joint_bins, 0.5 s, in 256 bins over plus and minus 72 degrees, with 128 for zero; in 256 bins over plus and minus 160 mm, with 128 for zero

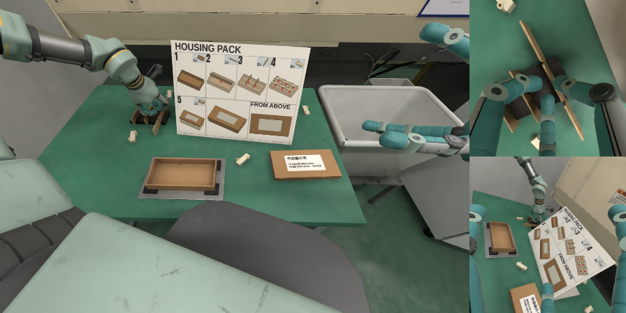R joints 42 41 2 136 -92 77 -112, 359 -114 347, 19 98 -7, 98 -20 -4, 142, tips 0 -82 147, 71 41 147, -71 41 147. L joints -45 121 19 101 -104 49 -51, 522 484 60, 36 10 -93, 27 -96 0, 16, tips 0 16 147, 14 -8 146, -14 -8 146. Torso joints 328. Base. Head 19 53. Camera 94 25 503, 56 20 -81, 33 -94 0

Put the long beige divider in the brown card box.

128 128 128 128 128 128 128 255 128 128 128 128 128 128 128 128 128 122 128 129 128 124 123 134 13 128 124 128 124 130 128 131 129 128 128 128 128 128 128 128
